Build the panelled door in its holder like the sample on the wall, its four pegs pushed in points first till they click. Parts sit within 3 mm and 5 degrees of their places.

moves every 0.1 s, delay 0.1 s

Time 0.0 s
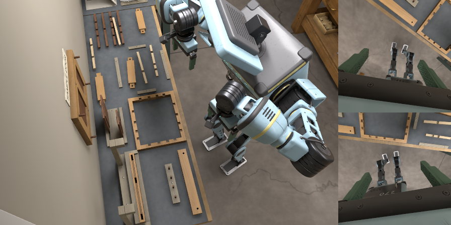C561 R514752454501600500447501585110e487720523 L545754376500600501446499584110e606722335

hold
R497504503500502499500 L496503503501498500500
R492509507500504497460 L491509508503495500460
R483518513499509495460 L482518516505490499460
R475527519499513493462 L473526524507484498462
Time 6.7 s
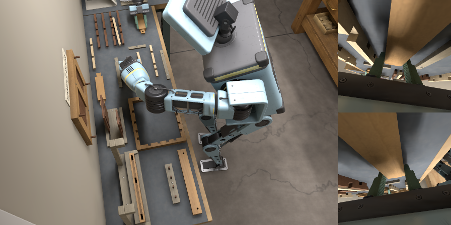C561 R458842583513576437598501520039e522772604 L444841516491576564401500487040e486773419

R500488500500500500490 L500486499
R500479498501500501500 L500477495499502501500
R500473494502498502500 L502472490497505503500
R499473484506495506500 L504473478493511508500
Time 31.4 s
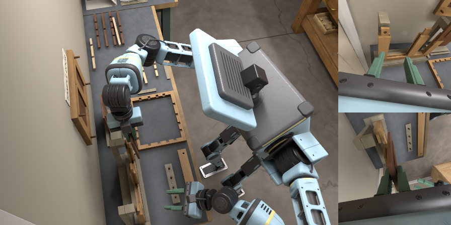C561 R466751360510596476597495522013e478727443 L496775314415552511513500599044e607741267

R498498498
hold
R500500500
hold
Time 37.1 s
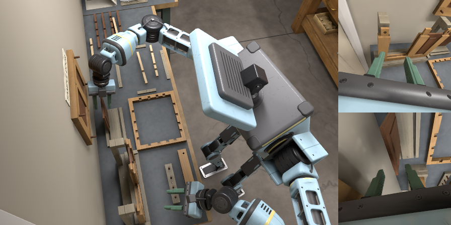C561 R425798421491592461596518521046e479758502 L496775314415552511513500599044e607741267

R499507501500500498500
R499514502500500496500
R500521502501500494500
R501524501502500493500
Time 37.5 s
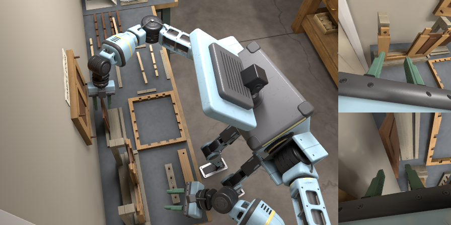C561 R425802422495592461597514521046e478760501 L496775314415552511513500599044e607741267

R501521501502500493500
R501514501501500494460
R501507500500500497460
R501503500500500499460
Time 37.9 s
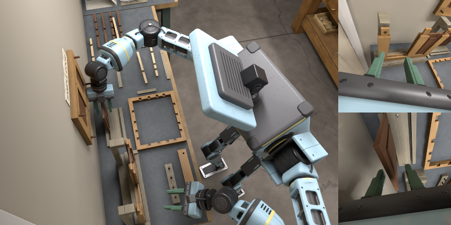C561 R425810422504593463598504521035e477762498 L496775314415552511513500599044e607741267

R500500500500500500472
hold
hold
R500499500
R500497500
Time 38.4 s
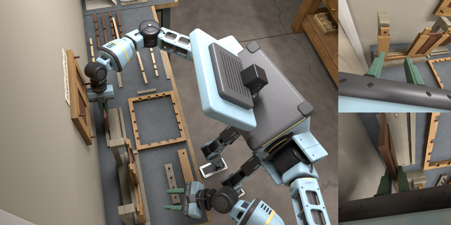C561 R425810422504593463598504521013e477762498 L496775314415552511513500599044e607741267

R500494500
R501488501500500501500
R503483500500500502500e501491502
R509478496501499501500e501489501
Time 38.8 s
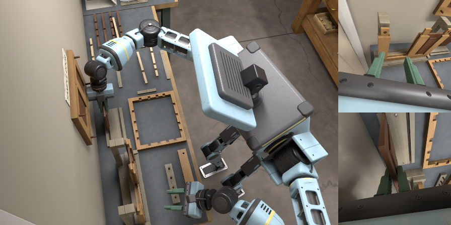C561 R426806422503593463598505521013e477760499 L496775314415552511513500599044e607741267

R517475490502498499500e499490497
R525473481505497495500e494487486
R533472473507496492500e491485478
R537471467507496492500e489483471
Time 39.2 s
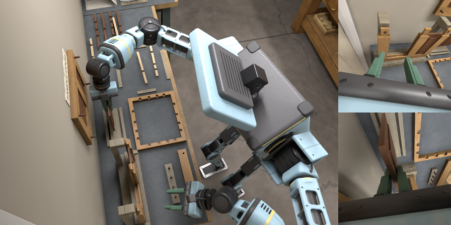C561 R437794414511595470597497525013e475754493 L496775314415552511513500599044e607741267

R538472465506496493500e490484471
R538470463504497494500e493482470
R536470462503499496500e494482469
R533471461503500497500e496481467
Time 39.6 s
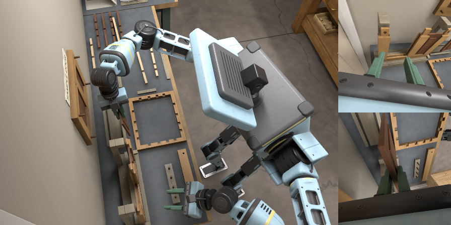C561 R453781398520595477595487529013e472747480 L496775314415552511513500599044e607741267

R532472458e497482464
R528473455500501498500e499483462
R524472454499502498500e502480460
R521473451499502498500
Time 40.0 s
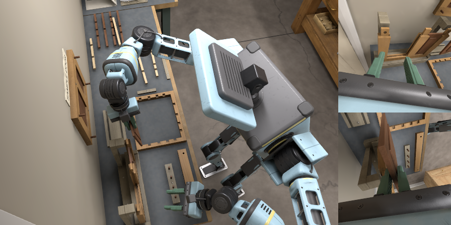C561 R466769379523595478595483527013e471738463 L496775314415552511513500599044e607741267

R518474448499502498500
R513477445498503499500
R509478445497503500500
R507479443496503502500
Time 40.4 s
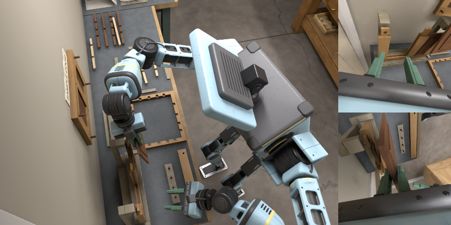C561 R472758355524594475595482524013e476732440 L496775314415552511513500599044e607741267

R504480444495503505500
R501482445494502508500e529487450
R499483448494501509500e534489453
R498487462495501509500e527493464
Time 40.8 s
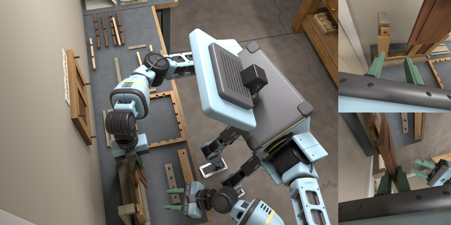C561 R474751331515594468597492522013e489727417 L496775314415552511513500599044e607741267

R498491475496501507500e519496477
R497496489498501504500e510498490
R498499497
hold
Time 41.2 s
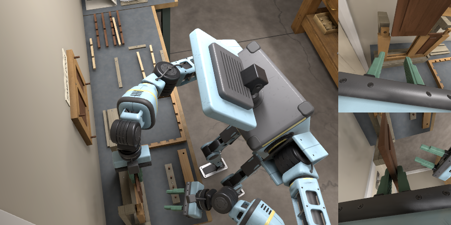C561 R473749324508593465598500521013e494726411 L496775314415552511513500599044e607741267

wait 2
R498501500
R496503499
R496504498499499499500
R496504499
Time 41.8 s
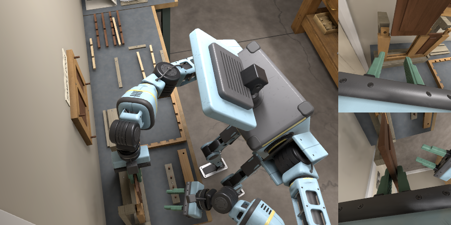C561 R472749324508593464598499521013e494727410 L496775314415552511513500599044e607741267

R495503499
R495502499
R496502499
R496501499
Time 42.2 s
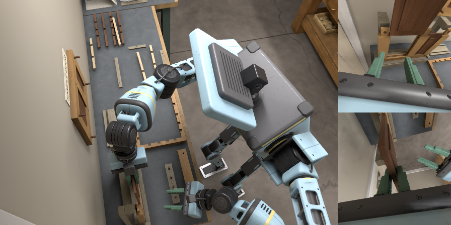C561 R470751323509593464598499522013e494728409 L496775314415552511513500599044e607741267

R497502499
R499504500
R499506500
R499506500
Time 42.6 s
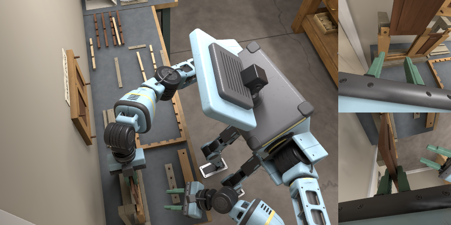C561 R469752323509593464598499522013e494729409 L496775314415552511513500599044e607741267

R500505500
R501505500
hold
R500501501
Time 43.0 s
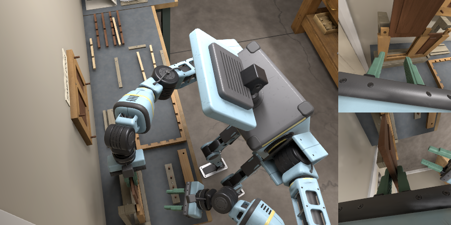C561 R469755323509593464598499522013e492730410 L496775314415552511513500599044e607741267

hold
hold
R500509499
R500519499
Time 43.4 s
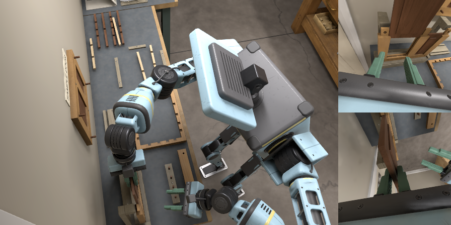C561 R469755323509593464598499522013e491731411 L496775314415552511513500599044e607741267

R500530500
R499538501e483515514
R500542500e485516512
R500541500
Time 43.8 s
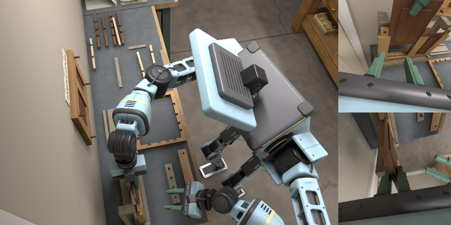C561 R469770323509593464598499522013e484738416 L496775314415552511513500599044e607741267

R500540500
R500537500
R500527500
R500518500
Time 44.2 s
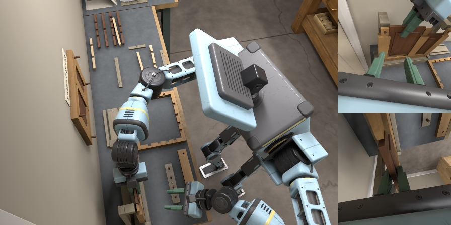C561 R469787323509593464598499522013e480745418 L496775314415552511513500599044e607741267

R500511500
R500507500500500500519
hold
hold
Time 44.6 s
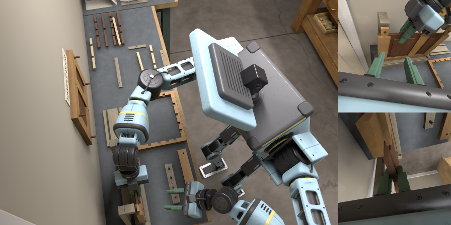C561 R469791323509593463598499522027e480747418 L496775314415552511513500599044e607741267

R500500500
R500499500
R500493500
R500485500
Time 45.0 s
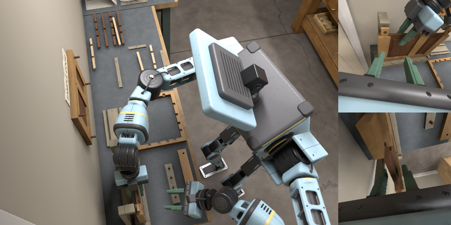C561 R469791323509593464598499522032e480747418 L496775314415552511513500599044e607741267

R501476501500499501500e504486498
R502471501500496501500e507482498
R504474502498488502500
R507484503498480504500
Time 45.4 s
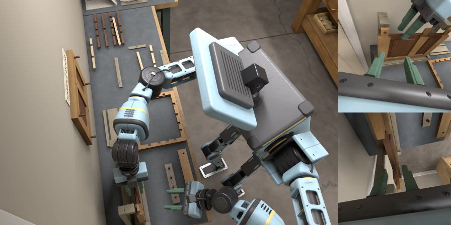C561 R470780323510593464596500527032e482741418 L496775314415552511513500599044e607741267

R510492505497472506500
R513500506496467507526
R514505508496466507500
R515506510496466508500
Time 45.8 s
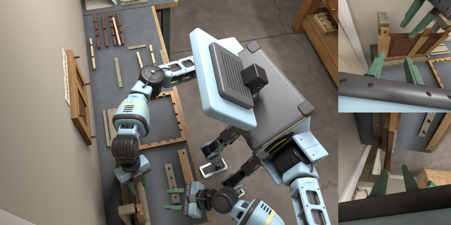C561 R474778325517592464575511565043e480743420 L496775314415552511513500599044e607741267

R516509511496466508500e493506509
R517512513497466508500e494507509
R520517516498465509500e493509511
R521520518498466509500e493509512
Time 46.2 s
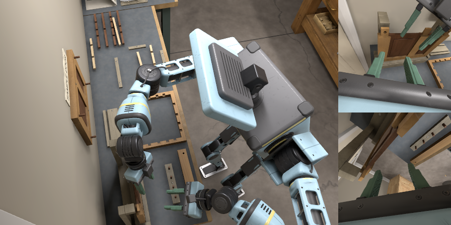C561 R482782331522593469531523592058e477747424 L496775314415552511513500599044e607742267

R523525521498466509500 Le500498500
R524528523498465509500
R525536526500465508500
R525531525499466508500e494511512
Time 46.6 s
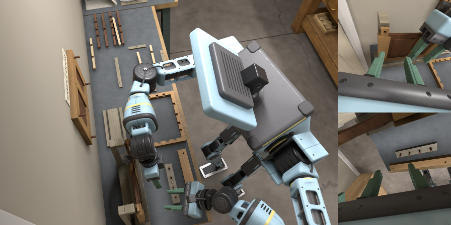C561 R492794341523595478476527593058e473753430 L496775314415552511513500599044e607741267

R525535526500466509500
R524534525500465509500
R523532523500465508500
R521530521500466507500
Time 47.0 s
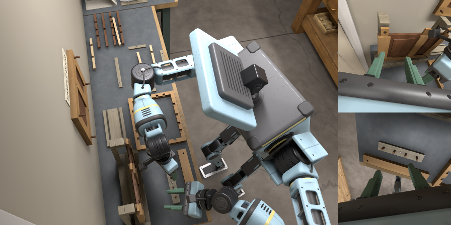C561 R503809352518598488429521567058e472759433 L496775314415552511513500599044e607741267

R520529521500466508500e500508499
R519527520500466508500e501505497
R519526519501465508500e501506496
R518526518501467508500e502507494
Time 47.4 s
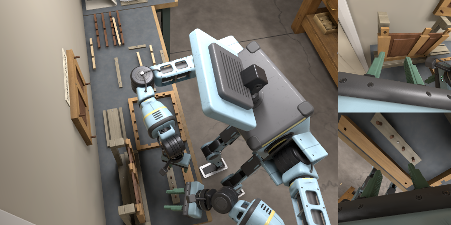C561 R512822361510599495403511522058e472762432 L496775314415552511513500599044e607741267

R515526515501471507500e502508494
R511524512501477505500e502509495
R507519508501486503500e502507496
R504513503500494502500
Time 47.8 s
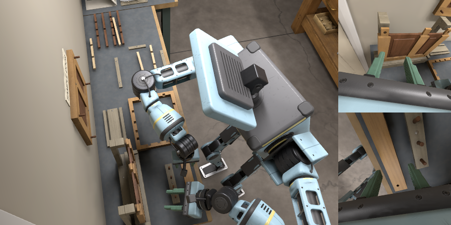C561 R518833367501600499402501482058e473766430 L496775314415552511513500599044e607741267

R502507501
hold
hold
hold
hold
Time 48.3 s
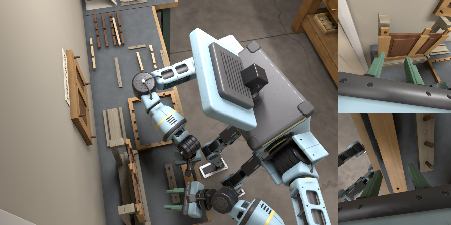C561 R519835368500600499402500479058e473767430 L496775314415552511513500599044e607741267

R499503501501500499500
R499508503
R499513504500500499500
R500516503500500499500
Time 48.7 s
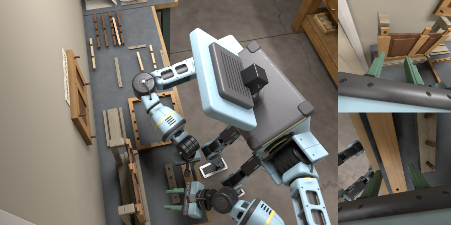C561 R518838369501600499402501479058e473769431 L496775314415552511513500599044e607741267

R500515501
R500510500
R500505500
hold
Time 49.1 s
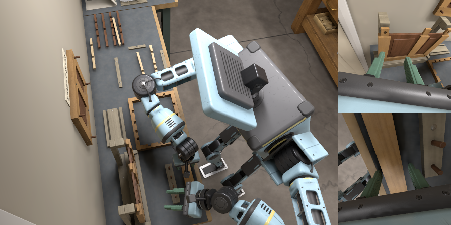C561 R518843369502600500402502479058e473772431 L496775314415552511513500599044e607741267

R500500500
hold
R500500500500500500460
R500500500500500500460
R500500500500500500460
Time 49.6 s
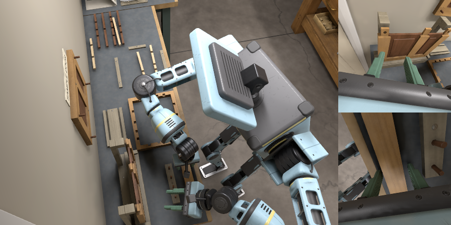C561 R518843369502600499402502479041e473772431 L496775314415552511513500599044e607741267

R500500500500500500460
R500499500500500500490 L500500500500500499500
R500494500500500500490 L497499501503497497500
R500488500500500500490 L494497503507493494503
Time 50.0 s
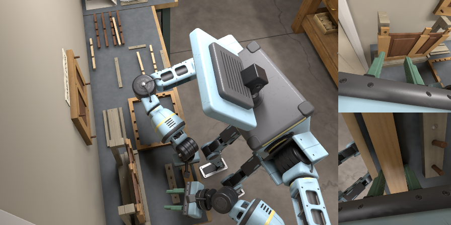C561 R518842369502600500402502479040e473771431 L496775314416554510511498599044e606740268

R500479500 L490495506511487489500
R498471500499500502500 L487493508515481485500
R492465498497501508500e499471499 L484491510518478483500
R486463496495502514500e502465496 L484491510519478483500
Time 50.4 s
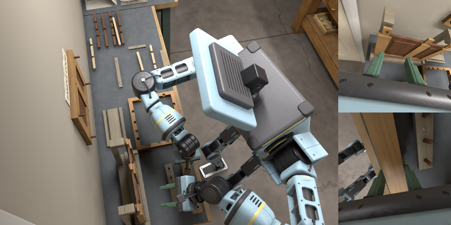C561 R517831369497600498402496479040e472763431 L490772318427568504483476596047e593732272

R479458493494502521500e505462493 L484491511519477482500
R472457492493503526500e508459492 L484490512519477482500
R468455491493504529500e511458489 L484491513519477482500
R466453491493504529500e514460491 L484489513519478483500
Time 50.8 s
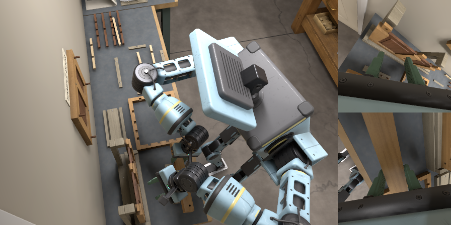C561 R505812366460591490410459486040e476746427 L483768323447585505444460573047e578724282

R466454492493503529500e515463493 L485490513519478483500
R465454492493502530500e517463494 L485490513520477482500
R463454492493502530500e522457496 L484489514520477482500
R461455493493501530500e522461498 L483488515519477483500
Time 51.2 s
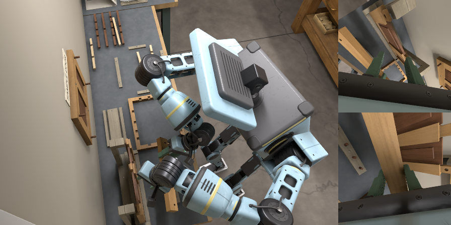C561 R489792362424563484437423496040e484728425 L476763329468593518414464536047e564722291

R459457493494500530500e517473499 L483487515519477483500
R458462493495499530500e513482498 L483487515519478483500
R458466492497498529500e509489498 L483489514519479483500
R461470492499498526500e503498498 L484488513517480485500
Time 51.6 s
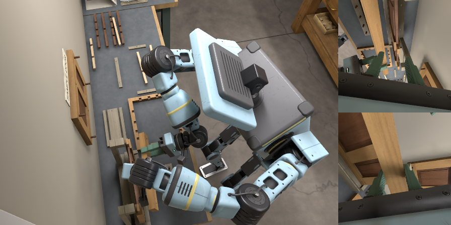C561 R471775359405522480477403501040e490719424 L469758336485591538401485496047e551725302

R470478494500499520500 L488491510513485489500
R480486496500499514500 L492493507508490493500
R490493498500499507500 L496497503504495497500
hold
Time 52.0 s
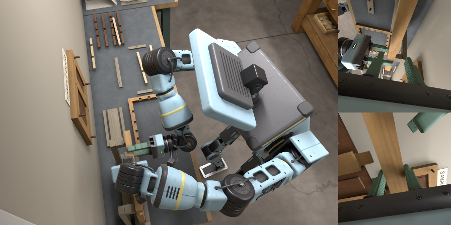C561 R461768356402500478500400501040e490719424 L465755339489587549402499479047e545727308

hold
hold
hold
L501506500
L502514499
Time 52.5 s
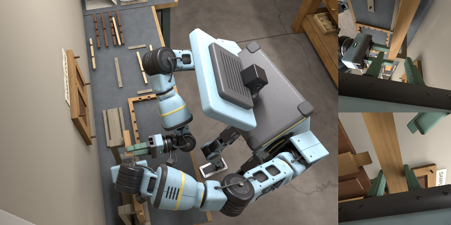C561 R461768357402500478499400501040e490719424 L465756339488587549402499479047e546728307

L502521499501501500500
L501524499
L500520500
L500515500500500500460
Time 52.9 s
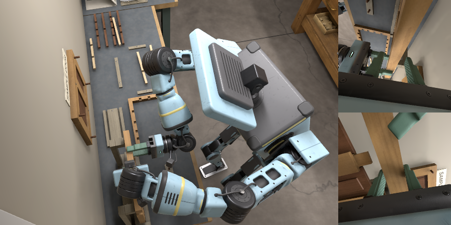C561 R461768356402501478499400501040e490719424 L466765339489586550402499480047e547732303

L500507500500500500460
L500502500500500500460
L500500501500500500470
hold
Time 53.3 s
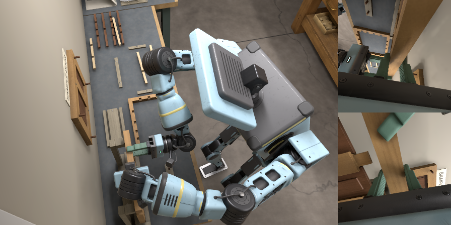C561 R461768357402501478499400501040e490719424 L466767339489586549402499479022e547733302

hold
R500500500500500500516
hold
hold
hold
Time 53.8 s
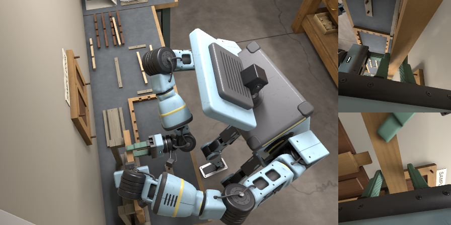C561 R461768357402501478499400501056e490719424 L466767339489586549402499480022e547733302

R501500500
R506500501
R512500503
R518499505498501498500
R522498506495502494500
